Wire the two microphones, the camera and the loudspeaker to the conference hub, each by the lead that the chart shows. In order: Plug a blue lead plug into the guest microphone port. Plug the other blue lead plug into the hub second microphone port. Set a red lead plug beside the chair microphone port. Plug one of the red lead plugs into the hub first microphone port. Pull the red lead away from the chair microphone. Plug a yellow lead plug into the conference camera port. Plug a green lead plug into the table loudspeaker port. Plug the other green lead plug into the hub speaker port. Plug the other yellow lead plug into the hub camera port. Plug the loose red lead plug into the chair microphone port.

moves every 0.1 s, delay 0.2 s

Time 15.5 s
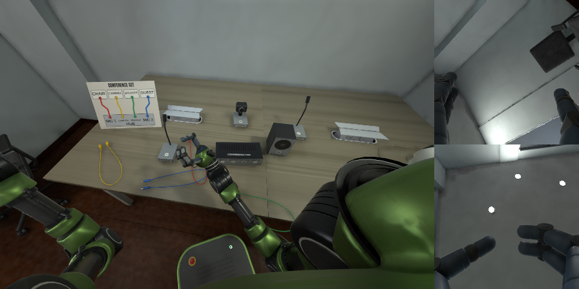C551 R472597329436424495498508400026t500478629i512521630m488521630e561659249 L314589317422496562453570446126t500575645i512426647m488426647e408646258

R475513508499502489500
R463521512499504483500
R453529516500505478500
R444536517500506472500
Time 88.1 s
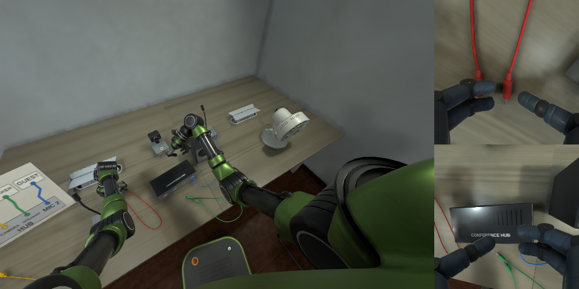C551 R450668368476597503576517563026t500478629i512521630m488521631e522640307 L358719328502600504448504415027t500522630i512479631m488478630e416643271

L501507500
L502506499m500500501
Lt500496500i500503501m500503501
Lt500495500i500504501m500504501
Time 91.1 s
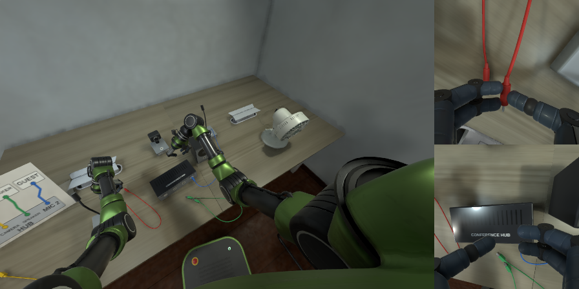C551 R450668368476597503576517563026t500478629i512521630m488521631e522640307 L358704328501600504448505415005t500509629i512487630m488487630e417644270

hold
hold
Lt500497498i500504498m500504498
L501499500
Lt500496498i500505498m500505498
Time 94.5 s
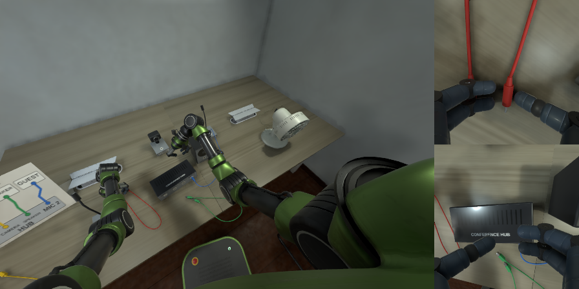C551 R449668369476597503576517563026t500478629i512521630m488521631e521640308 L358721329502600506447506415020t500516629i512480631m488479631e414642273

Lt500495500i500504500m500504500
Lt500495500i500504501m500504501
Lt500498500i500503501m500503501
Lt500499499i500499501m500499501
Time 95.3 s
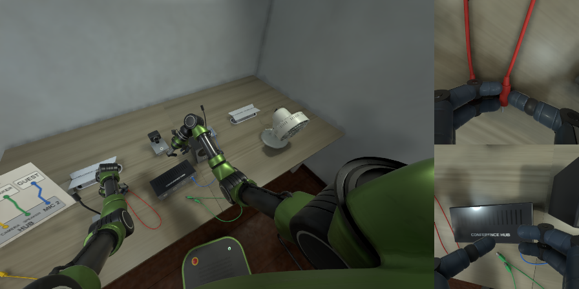C551 R449668369476597503576517563026t500478629i512521630m488521631e521640308 L358721329502600506447506415006t500509629i512487629m488486629e414642273

hold
L502504499
L502502499
L502499499
L503494499
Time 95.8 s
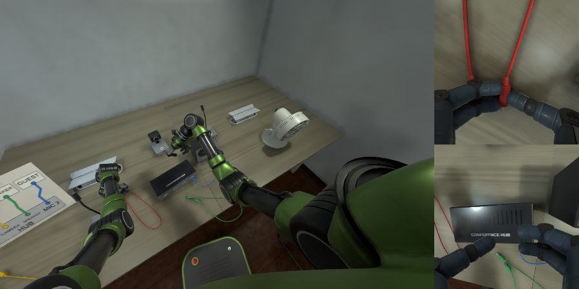C551 R450668369476597503576517563026t500478629i512521630m488521631e521640308 L358721329502600506447506415005t500509628i512486629m488486629e414642273

L503484499
L502474499t500496498
L501465498t500498499i500503499m500503499
L501462498t500499500i500502500m500502500
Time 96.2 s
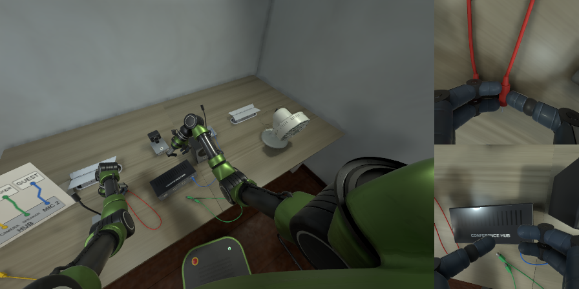C551 R450668368476597503576517563026t500478629i512521630m488521631e522640307 L359716328502600504447505415005t500508628i512486630m488485629e416643271

L501467499
L501476500i500502499
L502487500t500498499m500503499
hold
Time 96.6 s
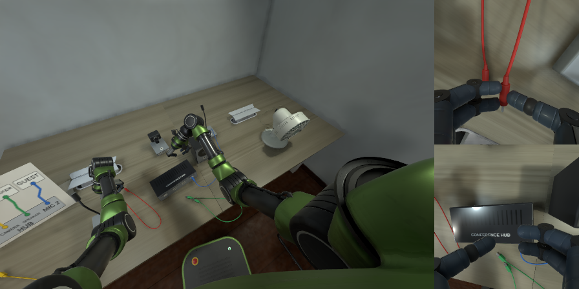C551 R450668368476597503576517563026t500478629i512521630m488521631e522640307 L359705328502600504447504415006t500509629i512486630m488485630e417644270

Li500502499
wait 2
L502498497503498502500
L504496494507496505500
L507494489513491508500
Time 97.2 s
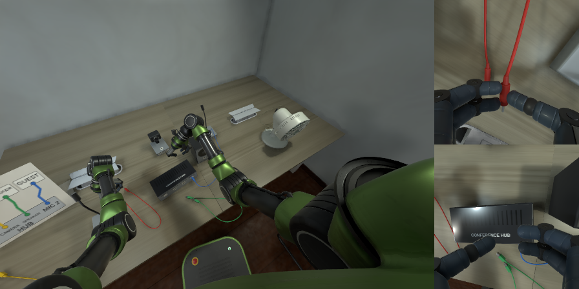C551 R450668368476597503576517563026t500478629i512521630m488521631e522640307 L359704328502600504447504415006t500509629i512486630m488486630e417644269

L509491485519487510500
L511488479525482507500
L512486475529478502500
L512486473531477494500
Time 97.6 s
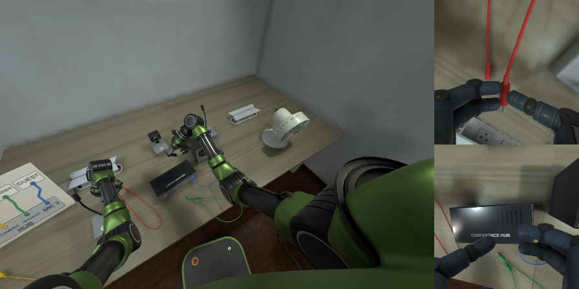C551 R450668368476597503576517563026t500478629i512521630m488521631e522640307 L361702325491597521457515411006t500509629i512486630m488486630e426653256

L511487472532478486500
L509489471532480480500
L508490470532481476500
L508490469532482475500
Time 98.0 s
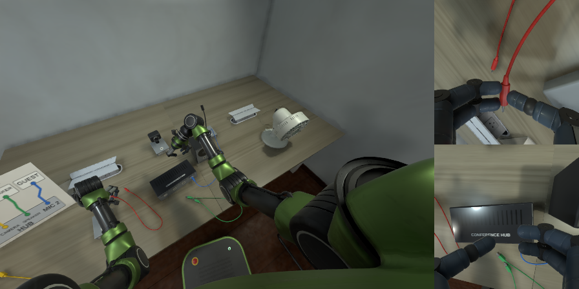C551 R450668368476597503576517563026t500478629i512521630m488521631e521640307 L364697316488584553485552416006t500509629i512486630m488486630e434658239

L509489469532481474500
L509490470531480474500
L507492472530480473500
L505494474528480472500
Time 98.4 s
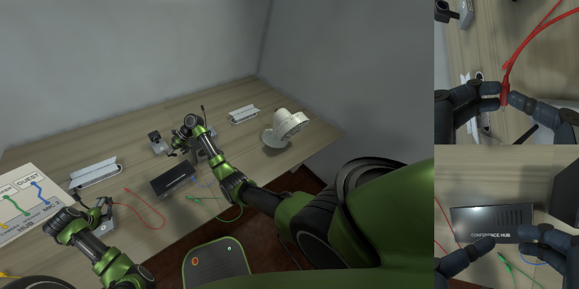C551 R450668368476597503576517563026t500478629i512521630m488521631e522640307 L367693306495560580524579443006t500509629i512486630m488486630e442660230

L503495476527480471500
L500496478526481469500
L496497480526482468500
L492498482525482468500
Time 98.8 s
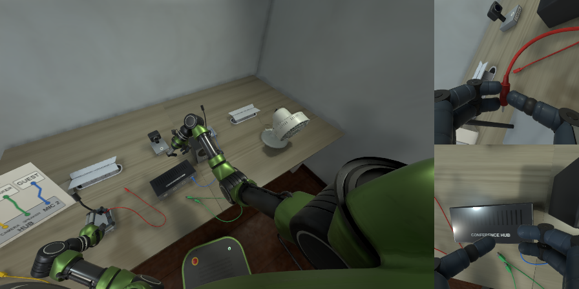C551 R450668369476597503576517563026t500478629i512521630m488521631e521640308 L368690297488532594562577482006t500509629i512486630m488486630e448660227

L490498483525482469500
L487498486524480469500
L486499488523478470500
L486503491519478473500
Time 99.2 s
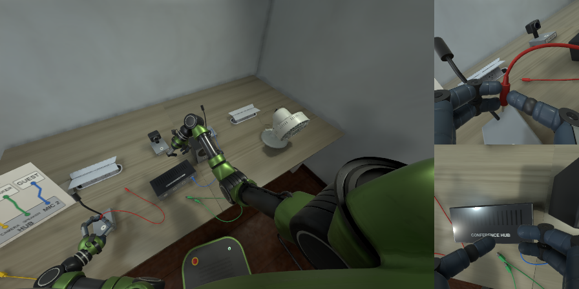C551 R450668369476597503576517563026t500478629i512521630m488521631e521640308 L365689291474509596587546519006t500509629i512486630m488486630e448660227

L488507492515479477500
L491512494511483483500
L495515496507488488500
L498515498504493493500
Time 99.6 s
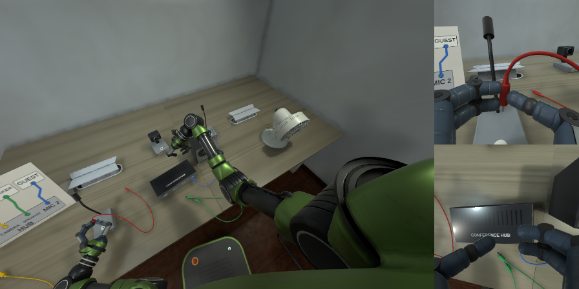C551 R450668369476597503576517563026t500478629i512521630m488521631e521640308 L359691288451501587587509548006t500509629i512486630m488486630e452660227

L499512499
L500507499
hold
hold
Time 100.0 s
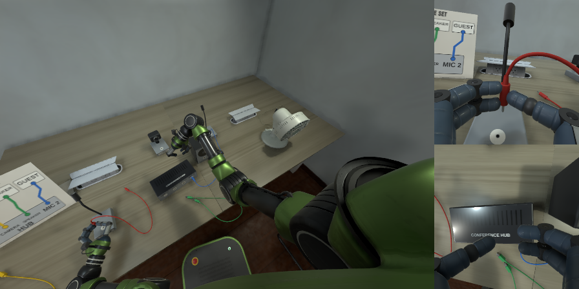C551 R450669369476597503576517563026t500478629i512521630m488521631e521640308 L357696287444501583583499556006t500509629i512486630m488486630e452660227

hold
L502504497500501501500
L503510494500503501500t500498500m500503498
L503516492500504501500
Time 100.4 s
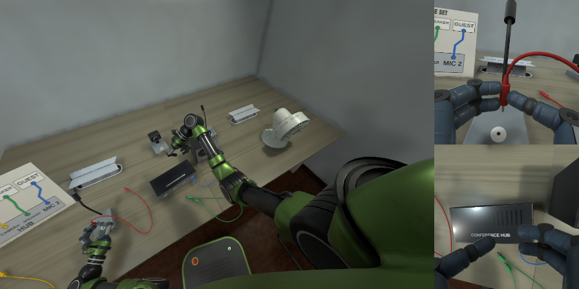C551 R450668369476597503576517563026t500478629i512521630m488521631e521640308 L357697287444501583583500556006t500509629i512486630m488486630e452660227

L503518492500505501500
L501516496500504500500
L500512499t500497498i500503499m500504498
L499508503500501500500t500496498i500504499
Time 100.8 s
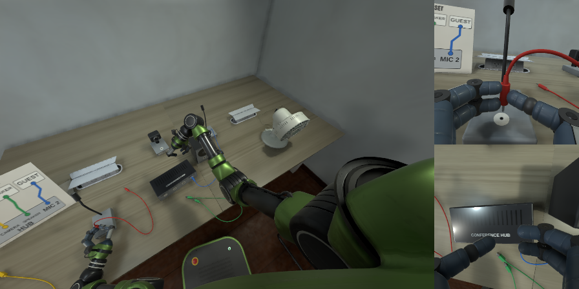C551 R450668369476597503576517563026t500478629i512521630m488521631e521640308 L358703285449500586586500551006t500509630i512486630m488486630e447660228

L499507503t500495497i500504498
L499506502i500505498m500505498
L500505500t500494497m500505497
Li500505497m500506497
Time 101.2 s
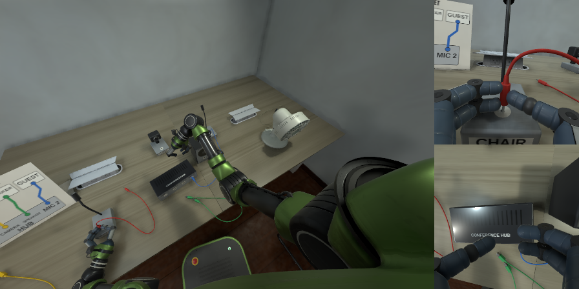C551 R450669369476597503576517563026t500478629i512521630m488521631e521640308 L357706286449500586586500551005t500508629i512487630m488486630e443660228

Lt500495498i500503499m500507497
Lt500495497i500502500m500503500
Li500502500m500502501
Lt500496498i500503500
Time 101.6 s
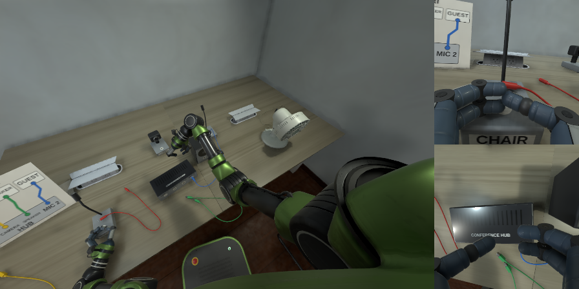C551 R450669369476597503576517563026t500478629i512521630m488521631e521640308 L358707286449500586586500551000t500502627i512492628m488492627e443660228

Lm500502500
L501499499
L502497497t500503500i500498500m500498500
L504493495t500513502i500491501m500492502
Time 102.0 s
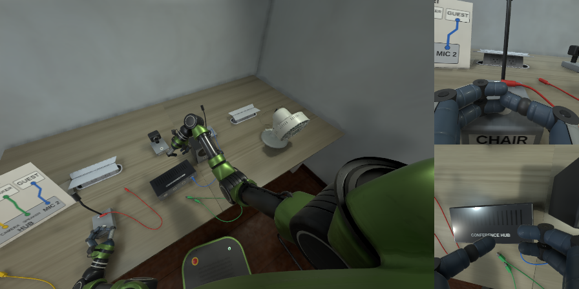C551 R450669369476597503576517563026t500478629i512521630m488521631e521640308 L358707286449500586586500551000t500501627i512493629m488492628e443660228

L506487493500501501500t500520503i500488502m500488502
L508481493499502503500i500489502m500489502
L510473499497506509500t500510501i500493501
L513466508495511515500
